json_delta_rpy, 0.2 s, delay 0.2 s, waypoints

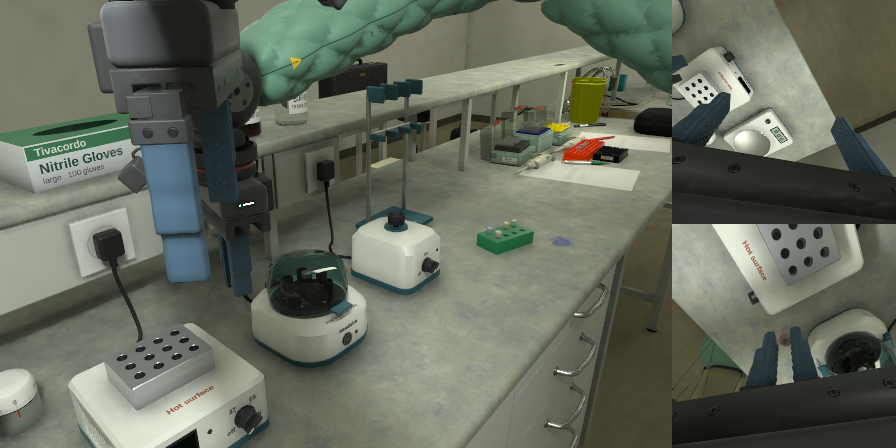R 826 -302 193, -1 0 -100, 46 -89 0, 15. L 803 -98 351, 0 0 -100, 0 100 0, 110. Camera 737 199 465, -4 -92 -39, -100 5 -3

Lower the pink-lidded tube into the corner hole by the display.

{"right": {"position": {"x": 49.2, "y": 23.0, "z": 6.0}, "rotation": {"roll": 0.3, "pitch": -0.2, "yaw": 0.6}, "grip": 0.11}, "left": {"position": {"x": 0.0, "y": 0.2, "z": 0.2}, "rotation": {"roll": -0.1, "pitch": 0.0, "yaw": 0.0}}}
